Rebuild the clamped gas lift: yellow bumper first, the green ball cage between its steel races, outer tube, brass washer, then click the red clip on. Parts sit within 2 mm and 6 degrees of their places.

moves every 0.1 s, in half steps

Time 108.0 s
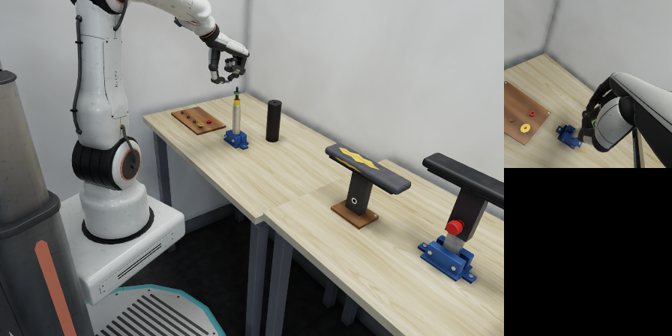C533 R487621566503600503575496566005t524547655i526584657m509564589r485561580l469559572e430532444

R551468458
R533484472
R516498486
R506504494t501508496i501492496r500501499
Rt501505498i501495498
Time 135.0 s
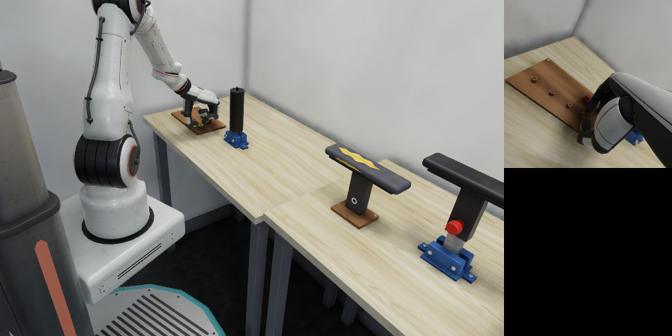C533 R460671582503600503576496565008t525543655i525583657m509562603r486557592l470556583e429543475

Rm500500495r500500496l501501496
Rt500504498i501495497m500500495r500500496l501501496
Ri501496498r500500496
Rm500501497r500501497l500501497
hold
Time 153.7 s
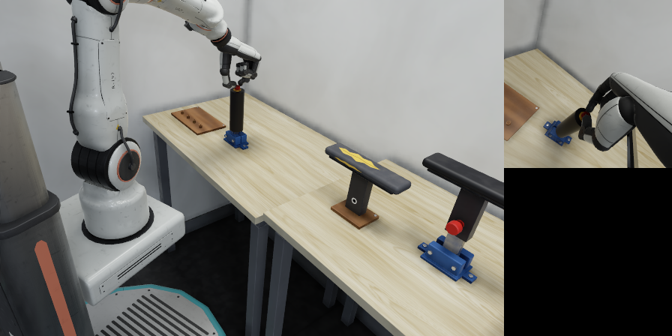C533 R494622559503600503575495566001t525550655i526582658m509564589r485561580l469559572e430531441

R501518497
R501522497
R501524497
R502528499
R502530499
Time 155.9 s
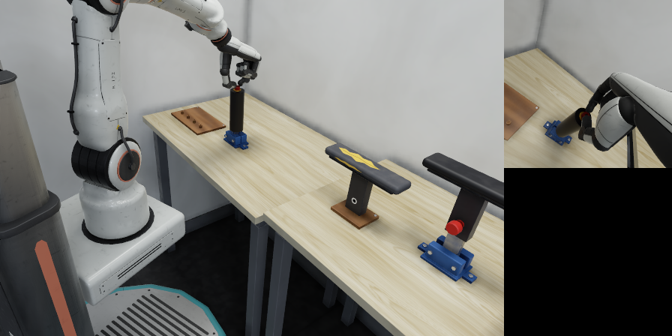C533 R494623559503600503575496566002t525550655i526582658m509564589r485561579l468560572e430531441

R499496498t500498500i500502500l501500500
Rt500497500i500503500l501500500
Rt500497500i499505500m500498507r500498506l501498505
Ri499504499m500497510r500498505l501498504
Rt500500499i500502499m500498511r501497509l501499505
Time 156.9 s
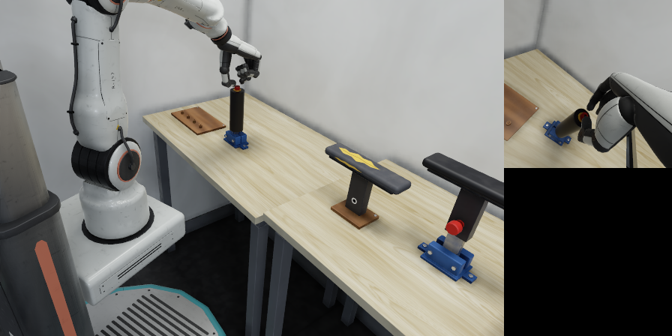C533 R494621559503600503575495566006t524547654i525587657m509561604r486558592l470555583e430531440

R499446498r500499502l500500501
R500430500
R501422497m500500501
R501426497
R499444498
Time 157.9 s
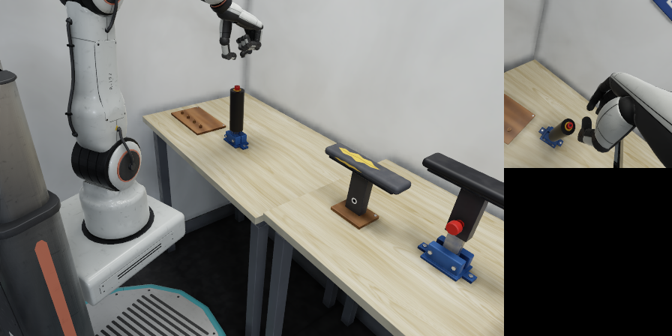C533 R494599559503600503575496566007t524547654i525587657m509562605r486557594l469555584e428531438

hold
hold
hold
hold
hold
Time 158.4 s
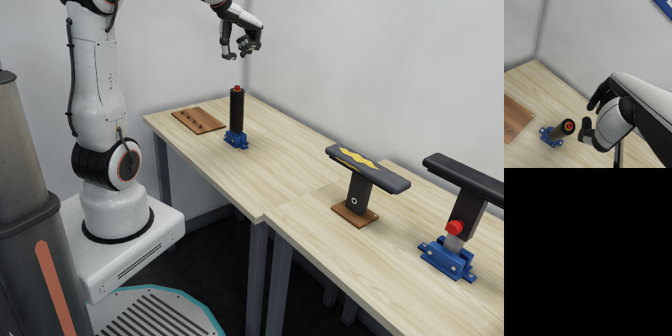C533 R494599559503600503575496566007t524547654i525587657m509562605r486557594l469555584e428531438

hold
hold
hold
hold
hold
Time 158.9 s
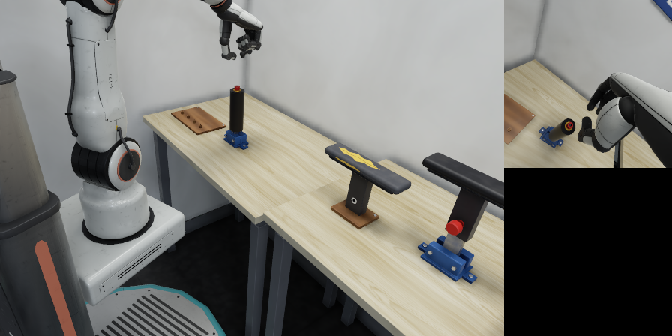C533 R494599559503600503575496566007t524547654i525587657m509562605r486557594l469555584e428531438

done
